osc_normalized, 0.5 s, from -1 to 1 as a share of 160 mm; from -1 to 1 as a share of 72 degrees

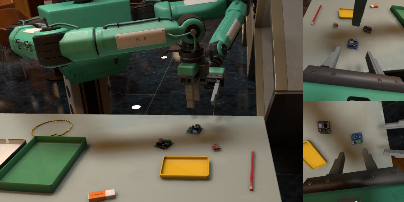R 640 115 111, 0 1 -100, -62 78 0, 45. L 573 188 70, 55 -67 -49, -77 -63 0, 64. Camera 1408 -385 513, -83 39 -40, 46 88 -9

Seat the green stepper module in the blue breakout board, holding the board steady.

[0.009, -0.003, 0.014, 0.000, 0.000, 0.000, 0.19, -0.014, 0.017, 0.015, 0.000, 0.000, 0.000, -0.17]
